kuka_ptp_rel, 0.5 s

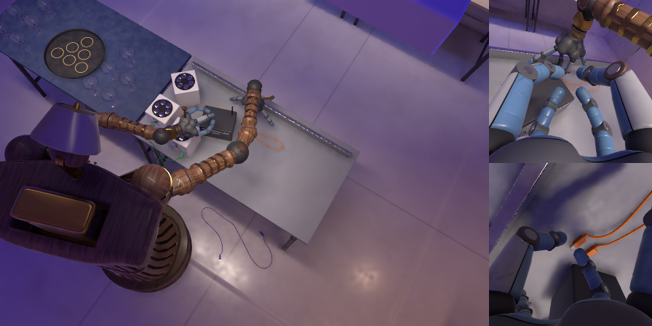R joints 46 66 -80 52 64 -82 -153, 812 -512 845, 0 -1 -100, -93 36 -1, 24, tips 0 -22 178, 143 0 160, 0 22 179, -146 0 157. L joints 14 53 -96 112 -13 -59 -132, 617 -315 1064, 70 -66 -27, -7 -44 90, 34, tips 0 27 179, 27 0 179, 0 -27 179, -27 0 179. Torso joints 401. Base. Camera -277 -612 2877, 35 3 -93, 22 -97 5

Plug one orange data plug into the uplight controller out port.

R: PTP_REL {A1 -0.13, A2 0.01, A3 0.06, A4 -0.32, A5 0.03, A6 0.08, A7 -0.18}
R: GRIP(23.8)
L: PTP_REL {A1 -0.92, A2 0.07, A3 0.47, A4 -0.91, A5 -0.54, A6 0.33, A7 0.33}
L: GRIP(34.5)
